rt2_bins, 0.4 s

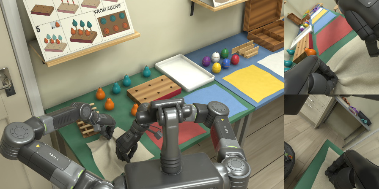R 353 106 34, 0 0 -100, -41 91 0, 0, tips 13 47 121, 24 49 125, 2 50 125, -13 51 122, -28 53 110. L 503 174 35, 0 0 -100, -41 91 -1, 0, tips 17 -45 121, 22 -51 126, 5 -42 123, -12 -47 122, -28 -87 110. Base. Camera -524 209 1083, 77 -14 -62, -18 -98 0

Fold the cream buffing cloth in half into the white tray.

0 128 128 128 128 128 128 21 129 88 129 129 165 128 128 165 129 127 162 128 128 163 125 128 128 128 128 128 128 255 128 128 128 128 128 128 128 128 128 128 128 128 128 128 128 128 128 128
